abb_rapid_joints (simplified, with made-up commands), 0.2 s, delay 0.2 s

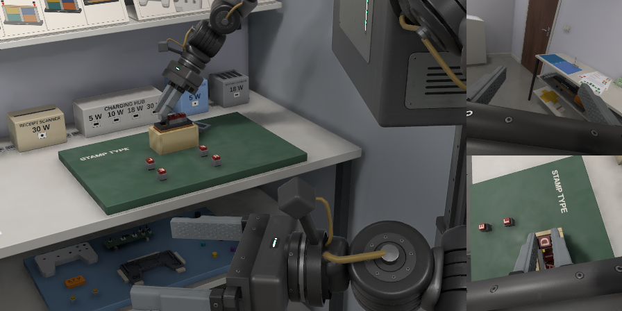R joints 52 80 -100 73 -6 25 -111, 462 -634 127, 57 30 -77, 46 -89 0, 21. L joints -41 33 37 139 -23 -6 -128, 390 410 365, 96 -25 -7, -25 -97 1, 110. Torso joints 894. Camera 344 970 727, -3 -91 -41, -100 4 -2
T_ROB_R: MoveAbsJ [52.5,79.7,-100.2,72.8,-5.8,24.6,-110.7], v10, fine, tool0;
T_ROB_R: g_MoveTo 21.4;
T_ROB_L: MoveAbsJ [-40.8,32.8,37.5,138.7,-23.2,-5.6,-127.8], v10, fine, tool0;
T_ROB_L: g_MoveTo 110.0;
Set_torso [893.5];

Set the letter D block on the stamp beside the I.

T_ROB_R: MoveAbsJ [51.9,79.7,-100.3,72.6,-5.1,24.8,-110.6], v20, fine, tool0;
T_ROB_R: g_MoveTo 16.4;
